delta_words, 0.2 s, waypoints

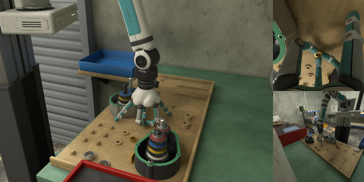R 33 505 783, 0 100 1, 18 1 -98, 18, tips 0 -17 132, 104 -34 137, 9 13 132, -10 14 132, -103 -33 137. Base. Camera 527, 0 43 90, 100 0 0

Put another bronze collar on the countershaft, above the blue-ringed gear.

R left 3 up 34 away 4 ccw 1 close 15t500503498i496501503m498497498r502496498l504501503 B500500500
